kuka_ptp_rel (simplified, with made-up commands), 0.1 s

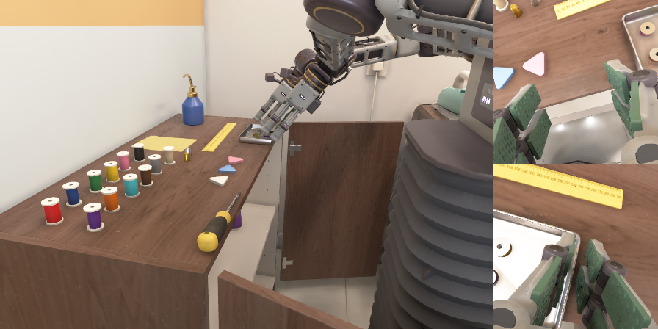R joints 114 90 -126 111 66 -45 -147, 593 -501 863, 61 -2 -79, -3 -100 0, 14. L joints 105 -15 -108 83 -111 77 -76, 516 -253 904, 60 0 -80, -1 -100 0, 70. Torso joints 261. Camera 387 639 1160, 21 -90 -37, -97 -23 1

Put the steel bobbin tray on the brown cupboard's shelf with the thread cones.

R: PTP_REL {A1 -0.06, A2 -0.04, A3 -0.02, A4 -0.05, A5 0.06, A6 0.06, A7 -0.01}
